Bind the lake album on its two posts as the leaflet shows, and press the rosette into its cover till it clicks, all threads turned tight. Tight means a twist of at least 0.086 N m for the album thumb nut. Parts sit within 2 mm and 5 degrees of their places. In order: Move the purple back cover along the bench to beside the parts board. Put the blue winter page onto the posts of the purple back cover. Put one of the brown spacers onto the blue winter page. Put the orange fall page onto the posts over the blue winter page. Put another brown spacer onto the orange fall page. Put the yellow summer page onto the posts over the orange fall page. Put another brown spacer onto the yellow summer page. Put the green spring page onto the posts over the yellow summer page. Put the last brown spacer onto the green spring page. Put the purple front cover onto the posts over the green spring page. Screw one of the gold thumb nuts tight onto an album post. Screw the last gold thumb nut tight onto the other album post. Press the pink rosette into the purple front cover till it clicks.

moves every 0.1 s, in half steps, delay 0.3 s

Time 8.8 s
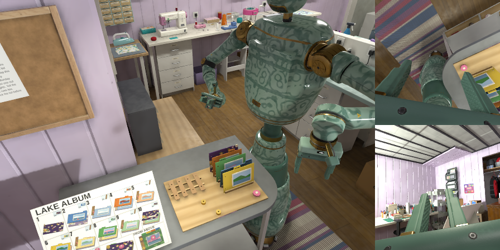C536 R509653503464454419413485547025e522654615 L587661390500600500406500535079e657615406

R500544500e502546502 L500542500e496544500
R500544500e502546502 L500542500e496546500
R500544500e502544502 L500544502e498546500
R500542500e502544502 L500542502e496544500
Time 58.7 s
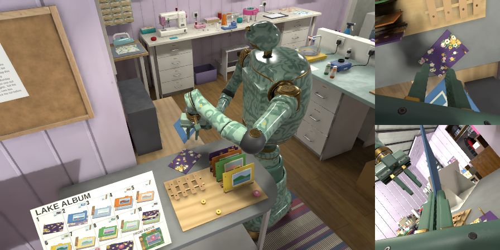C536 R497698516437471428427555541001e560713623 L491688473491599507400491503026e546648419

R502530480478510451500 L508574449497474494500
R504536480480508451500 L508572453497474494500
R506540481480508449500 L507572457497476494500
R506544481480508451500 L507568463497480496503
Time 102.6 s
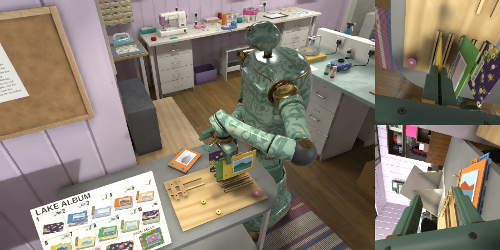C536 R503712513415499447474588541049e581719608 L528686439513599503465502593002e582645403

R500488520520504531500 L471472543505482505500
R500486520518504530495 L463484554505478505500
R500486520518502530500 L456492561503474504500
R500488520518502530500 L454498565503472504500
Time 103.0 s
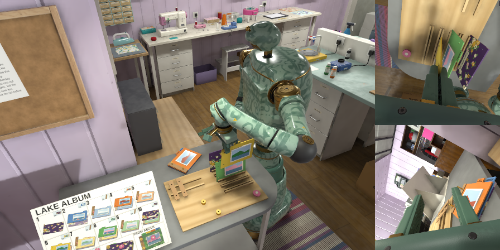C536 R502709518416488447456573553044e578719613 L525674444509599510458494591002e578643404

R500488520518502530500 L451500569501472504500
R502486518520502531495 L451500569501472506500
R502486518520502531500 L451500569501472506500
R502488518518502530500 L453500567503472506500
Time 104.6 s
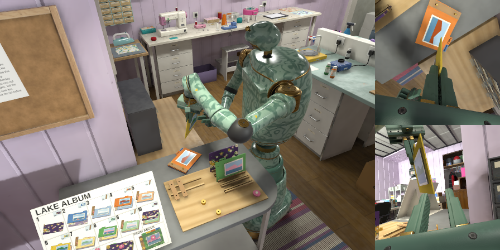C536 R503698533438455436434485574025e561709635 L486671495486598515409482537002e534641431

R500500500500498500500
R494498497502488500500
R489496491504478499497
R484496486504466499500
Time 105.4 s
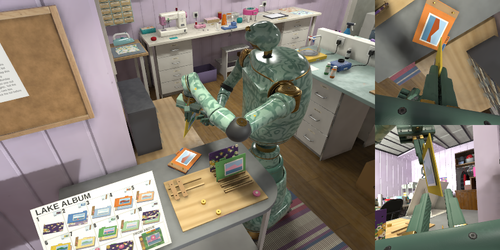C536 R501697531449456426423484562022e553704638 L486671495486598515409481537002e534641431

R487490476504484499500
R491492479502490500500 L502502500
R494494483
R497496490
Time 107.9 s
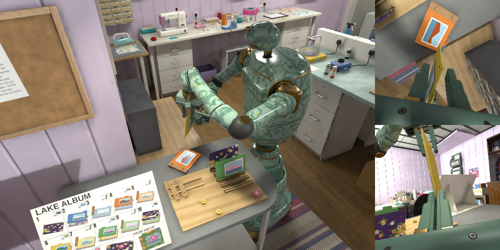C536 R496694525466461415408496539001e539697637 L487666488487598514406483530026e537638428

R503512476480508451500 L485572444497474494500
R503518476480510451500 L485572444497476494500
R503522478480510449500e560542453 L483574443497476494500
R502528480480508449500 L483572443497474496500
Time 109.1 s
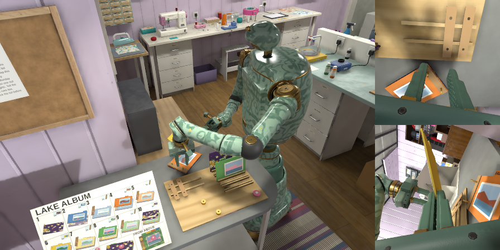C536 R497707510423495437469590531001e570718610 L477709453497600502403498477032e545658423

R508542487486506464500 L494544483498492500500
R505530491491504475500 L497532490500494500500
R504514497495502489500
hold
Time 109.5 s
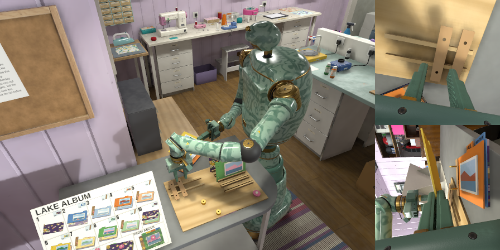C536 R499716507420514441502598519001e575719603 L475722445500600501406501466032e544662425

hold
R500502500
L502508500498500502500
L502518502
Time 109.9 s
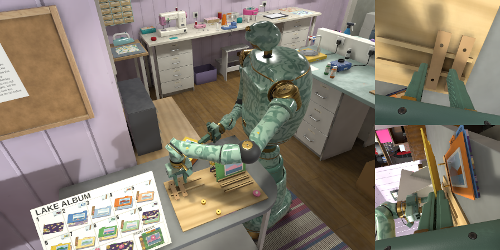C536 R500719506421518442511598516001e576719602 L475725444501600501407501464032e544663425

L504528502
L502532502500502500500
L502530500
L502524500
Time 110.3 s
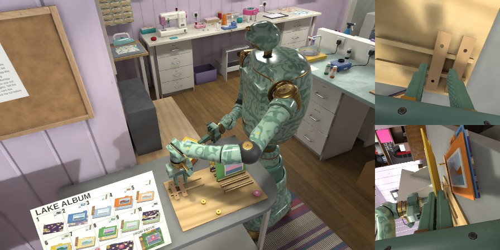C536 R500719506421518442511598516001e576719602 L475727444500600500407500464032e544665425

L502516500
hold
L500504500
L500504500500500500468
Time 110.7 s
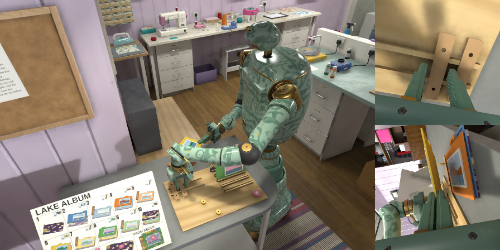C536 R499719506421518442511598516001e576719602 L475732444500600500406500465032e544667426

hold
hold
hold
hold
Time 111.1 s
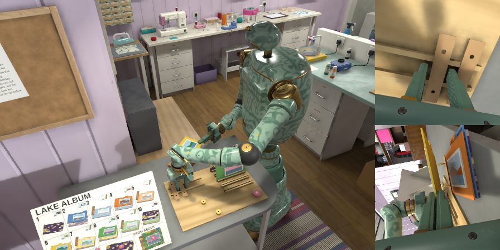C536 R499719506421518442511598516001e576719602 L475733444500600500406500465021e544667427

hold
L500484504500498500500
L497466508500494500500
L492456519500484500500
L486454533500474500500
L480462550500462500500
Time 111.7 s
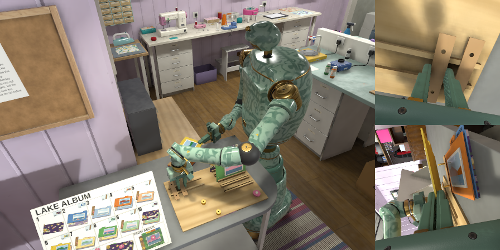C536 R499719506421518442511598516001e576720602 L475731445500600500407500464021e544667426

L474474561500454500500
L470486567500450500500
L469498569500450500500
L475508559500456500500
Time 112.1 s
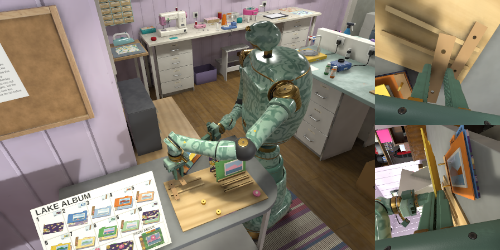C536 R499719506421518442511598516001e576719602 L470721455500600500420499440021e538662430

L480512546500466500500
L489508527500480500500
hold
hold
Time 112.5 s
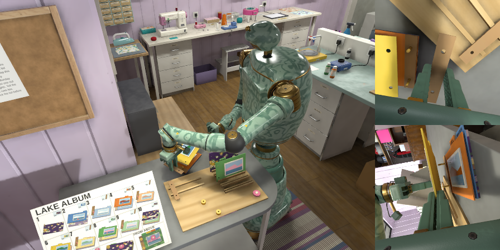C536 R499719506421518442511598516001e576719602 L464722467500600500443500418021e531661440

hold
hold
R497502494
R492504487
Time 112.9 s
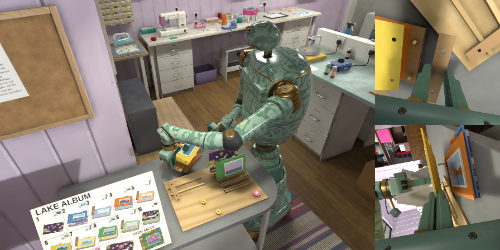C536 R500719506421518442511598516001e576719602 L464722468500600500445500416021e530661441

R488506482 L500502500
R488506482
R488506482500502500500
R490504485
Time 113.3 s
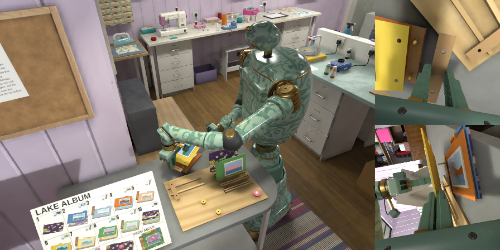C536 R498720503421518442511598516001e575719599 L464722468500600500445500416021e530661441

R495506491
R500506498
R502506500
R502508500
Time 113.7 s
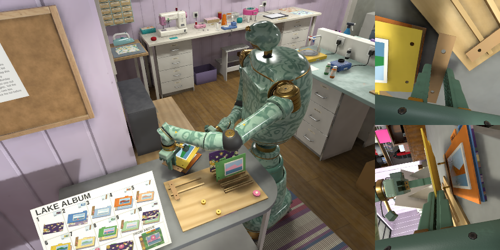C536 R496720500420518442511598516001e573719596 L464722468500600500445500416021e530661441

R500510500
R500512500
R502512500
R502512500
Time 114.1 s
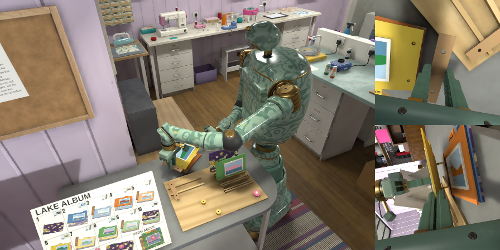C536 R496722500420518442511598516001e574719596 L464722468500600500445500416021e530661441

R502512500
R500510500e494500503
R500506500
hold
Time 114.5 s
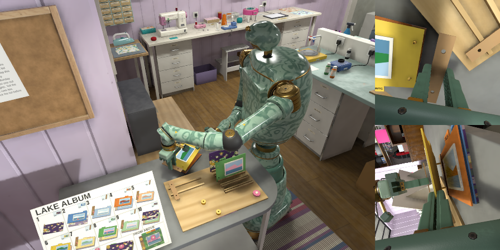C536 R496724500420518442511598516001e574719595 L464722468500600500445500416021e530661441

hold
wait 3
R502502500500500500520
hold
hold
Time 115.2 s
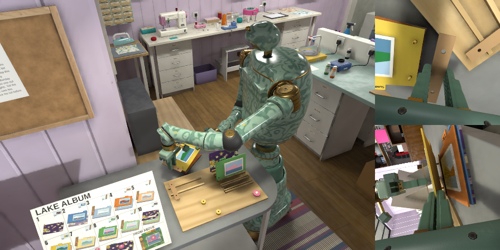C536 R496725500420518442511598516001e574719596 L464722468500600500445500416021e530661441

hold
R500502500500500500521
hold
hold
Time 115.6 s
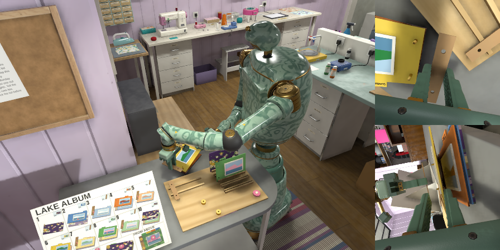C536 R496725500420518442511598516021e574719596 L464722468500600500445500416021e530661441

hold
R502502502
R507500505
R515500510
R522500515
R526500519
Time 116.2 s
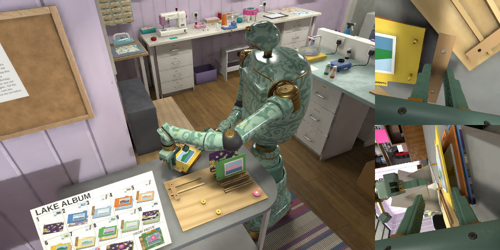C536 R496725500420518442511598516042e574719596 L464722468500600500445500416021e530661441

R526496519
R522496515
R513498510
hold
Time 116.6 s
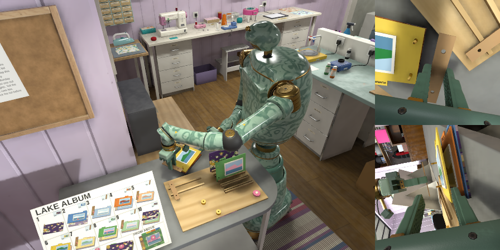C536 R501724504421519442511598516042e578720600 L464722469500600500445500416021e530661441

hold
hold
L507506511
L511510522
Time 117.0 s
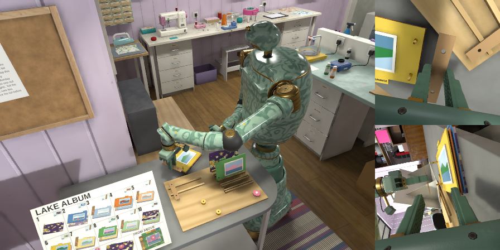C536 R503723505421519442511598516042e579720602 L464722469500600500445500416021e530661441

L516512530
L518514532
L516516530
L515516526
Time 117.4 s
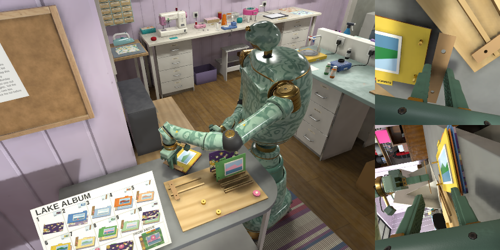C536 R503723505420519442511598516042e579720602 L466724472500600500445500416021e530662441

L512514520
L507510511
L501506504
hold
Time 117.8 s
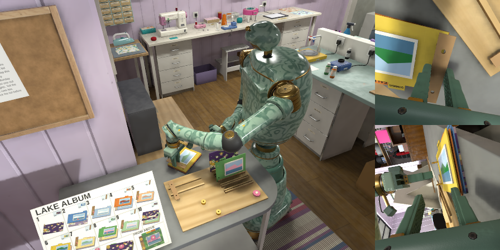C536 R503723505420518442511598516042e579720602 L469727478500600499445500416021e531664442

L500502500
hold
L502502500
L502504500
L502506500500498500500
L500506500
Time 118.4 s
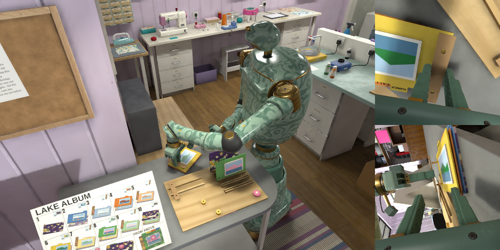C536 R503723505420518442511598516042e579720602 L469727479500600500445500416021e531664442

L500508500
L500510500
L500512500
L502512500
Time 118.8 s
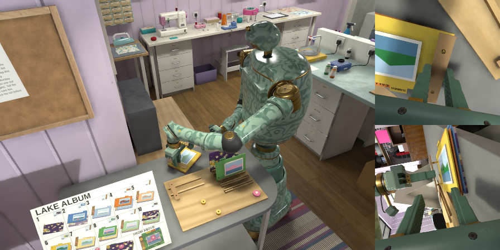C536 R503723505420518442511598516042e579720602 L469728479500600500446500416021e531665442

L502512500
L502512500
L500510502
L500508502
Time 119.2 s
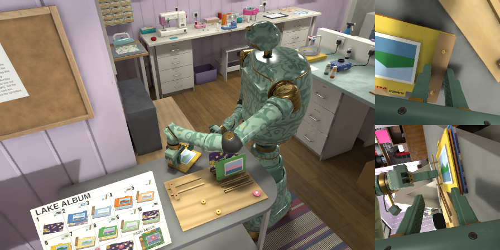C536 R503723505420519442511598516042e579720602 L469731478500600500446500416021e531666443

L500508500
hold
hold
L500502500500500500510
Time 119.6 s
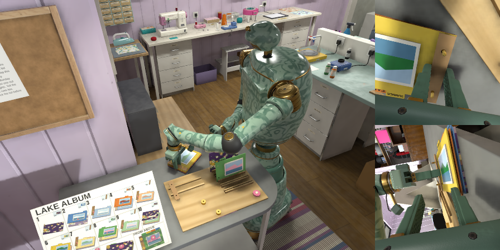C536 R503723505420519442511598516042e579720602 L469732479500600500446500416021e531667443

L500502500500500500507
hold
hold
L502500500
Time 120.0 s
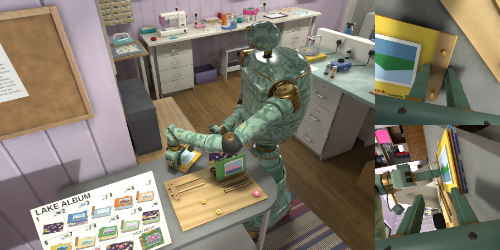C536 R503723505420518442511598516042e579720602 L469732479500600500446500416028e531667443

L502486498500502500500
L504470497500506500500
L509458495502514500500
L515456490502524498500
L522458485502536496500
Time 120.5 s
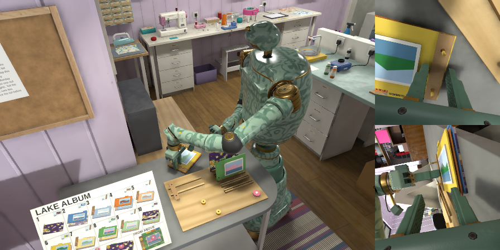C536 R503723505420519442511598516042e579720602 L469729478500600500444500417028e531665442

L529462479503544494500
L531466478503550494500
L533466476503552494500
L533466476505554495500
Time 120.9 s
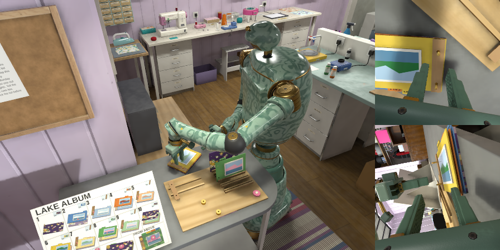C536 R503723505421518442511598516042e579720602 L474720475502600501426502433028e534662436

L535466476505554495500
L537470476503552494500
L539472477503554494500
L541474479503554494500
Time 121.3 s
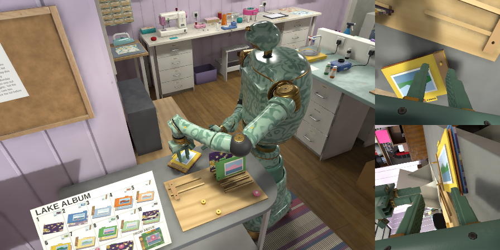C536 R503723505421518442511598516042e579720602 L481712470506600503406507467028e538659429

L545476479505554495500
L545476479505552495500
L547478480503552494500
L547478482503554494500
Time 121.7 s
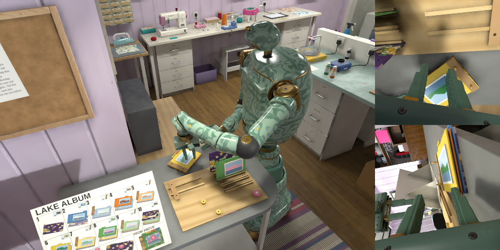C536 R503723505421518442511598516042e579720602 L490706466510599502401510506028e543656424

L547478482503554494500
L545478479503554494500
L547480480505554493500
L548486484505552493500
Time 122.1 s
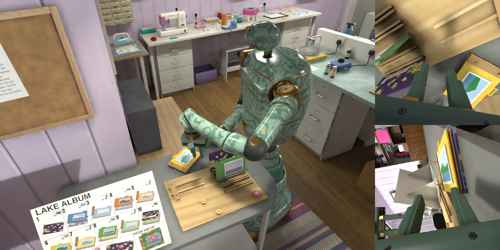C536 R503723505421518442511598516042e579720602 L499700462513599499411512543028e549654418

L548492488503552494500
L549500494503552494500
L549506496503550494500
L543508497503542494500
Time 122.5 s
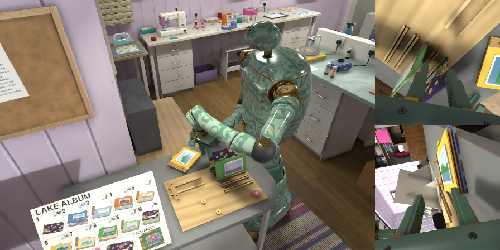C536 R503723505421518442511598516042e579720602 L509697458516599496435514575028e555653414

L532508500502532496500
L518506500502518498500
hold
hold
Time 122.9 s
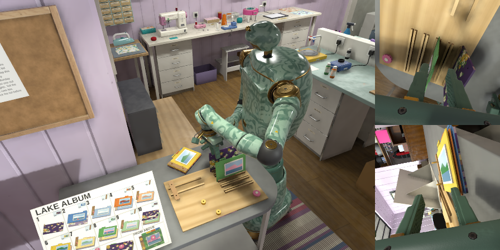C536 R503723505421518442511598516042e579720602 L517698458517598492460514590028e558653412

hold
L502510500500500500495
L504520499500500500486
L506528497
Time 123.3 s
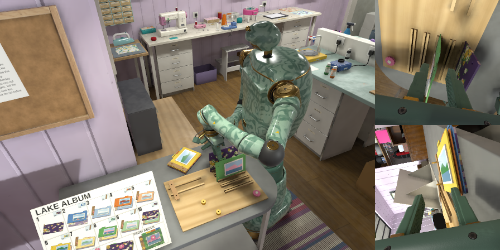C536 R503723505420519442511598516042e579720602 L519698458518598492465514592028e560654411

L506534497502500500500
L506538497
L508540497
L506534497
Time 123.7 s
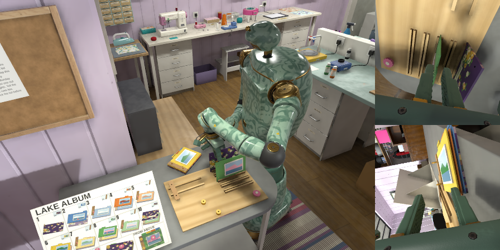C536 R503723505420519442511598516042e579720602 L520703457518598493465513593014e561657411

L506528499
L504518499
L502510500
hold
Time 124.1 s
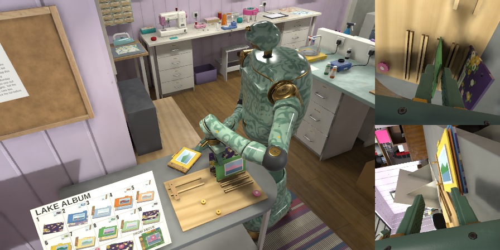C536 R503723505420519442511598516042e579720602 L521710457518598493465513593014e564661411

hold
L500502500500500500486
hold
hold
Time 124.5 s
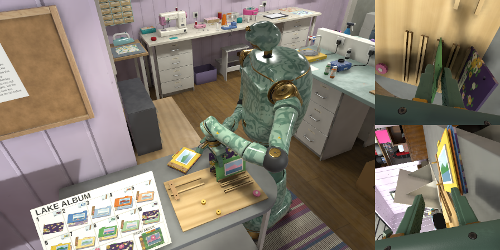C536 R503723505420518442511598516042e579720602 L521711457518598493465513593014e564661411

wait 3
R500492504505500509500 L502492502
R501482510510500515500 L500480502
R500472516513502522500 L500464502502500500500
R500468520517502526500 L502454502504500500500e501480494
